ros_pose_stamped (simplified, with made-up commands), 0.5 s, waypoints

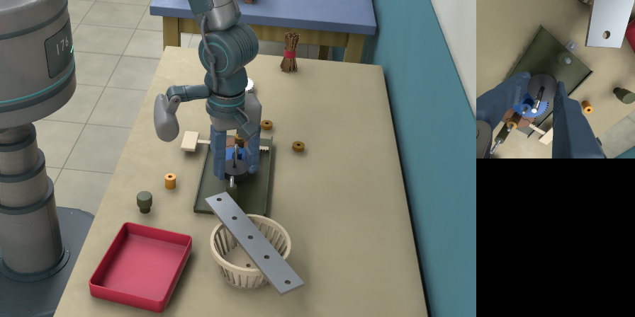R 554 -265 54, 0 0 -100, -92 -40 0, 44. Camera 656 -1173 771, -7 80 -60, 99 12 5
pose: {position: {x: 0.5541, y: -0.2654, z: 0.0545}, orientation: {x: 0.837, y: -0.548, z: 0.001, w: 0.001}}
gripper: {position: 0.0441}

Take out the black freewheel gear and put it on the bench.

pose: {position: {x: 0.5575, y: -0.2658, z: 0.1526}, orientation: {x: 0.836, y: -0.548, z: 0.001, w: 0.001}}
gripper: {position: 0.0344}
